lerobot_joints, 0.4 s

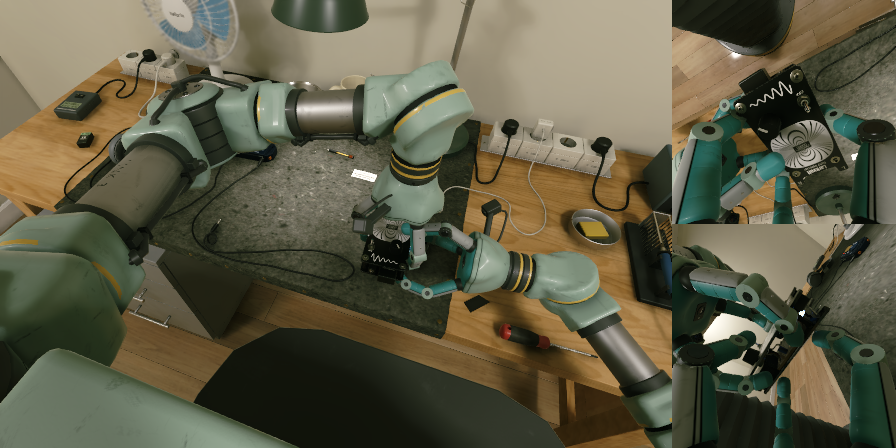R joints 30 30 -46 95 -70 61 -98, 435 27 155, -6 100 0, 0 0 -100, 72, tips 0 -44 146, 38 22 146, -38 22 147. L joints 76 20 -76 109 -144 128 135, 434 41 167, -2 -2 -100, -7 100 -1, 66, tips 0 50 147, 31 -20 146, -31 -20 146. Torso joints 362. Camera 97 25 627, 58 21 -79, 33 -94 0
{"right_j1.pos": 30.2, "right_j2.pos": 29.7, "right_j3.pos": -45.6, "right_j4.pos": 94.9, "right_j5.pos": -70.2, "right_j6.pos": 60.8, "right_j7.pos": -98.2, "right_grip.pos": 51, "right_thumb_x.pos": 0.0, "right_thumb_y.pos": -44.0, "right_thumb_z.pos": 146.5, "right_index_x.pos": 38.2, "right_index_y.pos": 22.1, "right_index_z.pos": 146.5, "right_middle_x.pos": -38.1, "right_middle_y.pos": 21.8, "right_middle_z.pos": 146.6, "left_j1.pos": 76.4, "left_j2.pos": 20.0, "left_j3.pos": -75.8, "left_j4.pos": 109.0, "left_j5.pos": -144.1, "left_j6.pos": 127.8, "left_j7.pos": 134.6, "left_grip.pos": 46, "left_thumb_x.pos": 0.0, "left_thumb_y.pos": 49.7, "left_thumb_z.pos": 146.8, "left_index_x.pos": 30.5, "left_index_y.pos": -19.7, "left_index_z.pos": 146.3, "left_middle_x.pos": -30.7, "left_middle_y.pos": -20.2, "left_middle_z.pos": 146.1, "t1.pos": 362.2}

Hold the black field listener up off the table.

{"right_j1.pos": 31.2, "right_j2.pos": 26.9, "right_j3.pos": -47.4, "right_j4.pos": 95.7, "right_j5.pos": -72.3, "right_j6.pos": 57.2, "right_j7.pos": -94.3, "right_grip.pos": 51, "right_thumb_x.pos": 0.0, "right_thumb_y.pos": -44.2, "right_thumb_z.pos": 146.5, "right_index_x.pos": 38.5, "right_index_y.pos": 21.8, "right_index_z.pos": 146.7, "right_middle_x.pos": -38.4, "right_middle_y.pos": 21.9, "right_middle_z.pos": 146.7, "left_j1.pos": 76.5, "left_j2.pos": 20.0, "left_j3.pos": -75.8, "left_j4.pos": 109.0, "left_j5.pos": -144.0, "left_j6.pos": 127.9, "left_j7.pos": 134.6, "left_grip.pos": 45, "left_thumb_x.pos": 0.0, "left_thumb_y.pos": 47.5, "left_thumb_z.pos": 146.4, "left_index_x.pos": 30.8, "left_index_y.pos": -18.7, "left_index_z.pos": 146.3, "left_middle_x.pos": -31.0, "left_middle_y.pos": -18.1, "left_middle_z.pos": 146.2, "t1.pos": 362.3}
